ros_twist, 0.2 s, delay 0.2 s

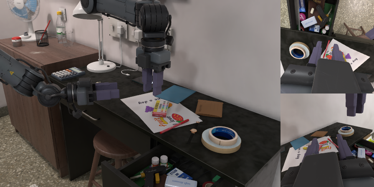R 336 118 291, 61 79 0, 79 -61 0, 50. L 482 135 332, 0 0 -100, -100 9 0, 30. Base. Camera 953 -455 660, -60 68 -41, 75 66 0

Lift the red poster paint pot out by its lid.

right_twist: {linear: {x: 0.000, y: -0.001, z: -0.070}, angular: {x: 0.00, y: 0.00, z: 0.00}}
right_gripper: {position: 0.050}
left_twist: {linear: {x: 0.001, y: -0.001, z: -0.071}, angular: {x: 0.00, y: 0.00, z: 0.00}}
left_gripper: {position: 0.030}
cmd_vel: {linear: {x: 0.000, y: 0.000}, angular: {z: 0.00}}
